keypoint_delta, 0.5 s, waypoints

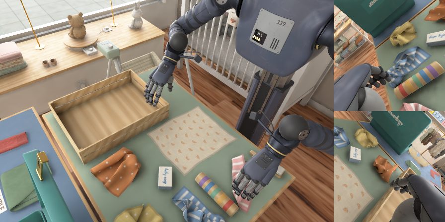R 3 642 695, -5 100 -7, -57 -9 -82, 96, tips 15 -12 123, 21 106 124, 4 106 125, -13 107 122, -28 104 102. L 268 668 343, 0 100 0, 77 0 64, 70, tips 15 -4 124, 21 -89 126, 4 -90 125, -12 -90 122, -28 -91 108. Base. Camera 1604, 2 72 69, 100 -3 0

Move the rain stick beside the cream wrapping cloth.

R500500500t500500500r500500500 L431565509503500503496499497t500500500i500500500m500500500r500500500l500500500 B500500500
